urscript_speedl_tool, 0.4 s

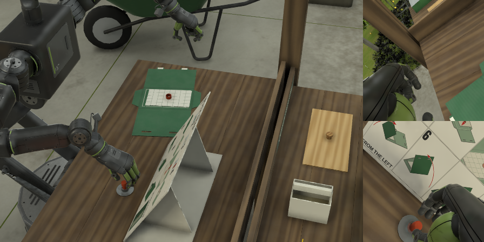R -228 1195 1121, -1 100 0, 99 1 -14, 26, tips 16 28 124, 21 68 125, 4 70 125, -12 69 122, -28 71 109. L -19 1105 1756, 0 100 0, -98 0 20, 27, tips 17 -18 107, 16 -76 108, 6 -44 74, -10 -40 66, -22 -39 59. Base. Camera 1248, -3 65 76, 100 4 0

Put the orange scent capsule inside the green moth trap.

speedl(in_tool([-0.001, 0.001, 0.035, 0.00, 0.00, 0.00]), a=5) # right
rq_move(198) # right
set_thumb([0.000, 0.013, -0.002]) # right
set_index([0.000, -0.011, 0.001]) # right
set_middle([0.000, -0.006, 0.000]) # right
set_ring([0.000, -0.005, 0.000]) # right
set_little([0.000, -0.007, 0.000]) # right
speedl(in_tool([0.001, -0.001, 0.000, 0.00, 0.00, 0.00]), a=5) # left
rq_move(183) # left
set_thumb([0.000, 0.000, 0.000]) # left
set_index([0.000, 0.000, 0.000]) # left
set_middle([0.000, 0.000, 0.000]) # left
set_ring([0.000, 0.000, 0.000]) # left
set_little([0.000, 0.000, 0.000]) # left
set_base([0.000, 0.000, 0.000])
